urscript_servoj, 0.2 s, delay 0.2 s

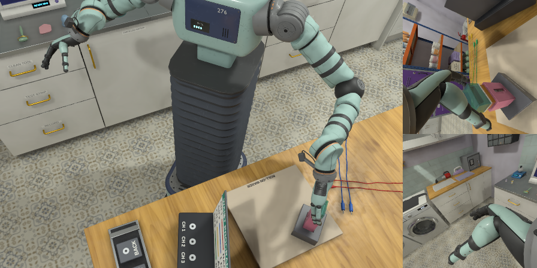R joints 17 56 3 140 134 159 -107, 404 -388 1259, 81 10 -58, -8 -96 -28, 81, tips 13 -10 103, 18 89 104, 3 90 105. L joints 2 56 -1 101 55 -81 29, 415 515 1031, -9 36 -93, -100 -1 10, 81, tips 13 11 103, 18 -89 104, 3 -89 105. Torso joints 436. Base. Camera 986 329 2040, -55 -21 -81, -38 92 2
servoj([0.2910, 0.9795, 0.0529, 2.4432, 2.3339, 2.7778, -1.8632]) # right
rq_move(0) # right
set_thumb([0.013, -0.010, 0.103]) # right
set_index([0.018, 0.089, 0.104]) # right
set_middle([0.003, 0.090, 0.105]) # right
servoj([0.0377, 0.9804, -0.0254, 1.7584, 0.9681, -1.4140, 0.5068]) # left
rq_move(0) # left
set_thumb([0.013, 0.011, 0.103]) # left
set_index([0.018, -0.089, 0.104]) # left
set_middle([0.003, -0.089, 0.105]) # left
set_torso([0.436])
set_base([0.000, 0.000, 0.0000])

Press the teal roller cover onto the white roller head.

servoj([0.0377, 0.9908, -0.0179, 1.7709, 0.9850, -1.4303, 0.5149]) # left
set_thumb([0.012, 0.011, 0.103]) # left
set_base([0.000, 0.000, -0.0003])
